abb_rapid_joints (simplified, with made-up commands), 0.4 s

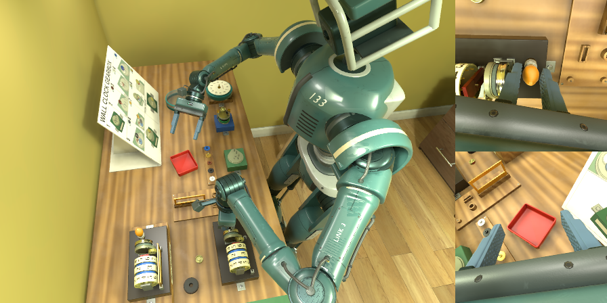R joints 22 60 -37 113 -91 42 -35, 456 -172 117, 40 72 -58, 87 -49 -1, 80. L joints 67 49 -87 122 -112 85 60, 365 172 71, 4 0 -100, -21 -98 0, 27. Torso joints 466. Base. Camera 448 543 912, -13 -60 -79, -98 18 2
T_ROB_R: MoveAbsJ [21.7,60.0,-36.7,113.1,-91.3,41.8,-35.5], v10, fine, tool0;
T_ROB_R: g_MoveTo 79.7;
T_ROB_L: MoveAbsJ [67.3,49.5,-86.9,121.7,-111.9,84.9,60.4], v10, fine, tool0;
T_ROB_L: g_MoveTo 26.7;
Set_torso [465.9];
Set_base [0.0,0.0,0.0];

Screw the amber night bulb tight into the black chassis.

T_ROB_R: MoveAbsJ [21.7,60.1,-36.7,113.2,-91.3,41.9,-35.4], v10, fine, tool0;
T_ROB_L: MoveAbsJ [62.7,49.2,-81.5,121.9,-113.6,87.9,114.8], v60, fine, tool0;
Set_base [-0.1,0.0,0.0];
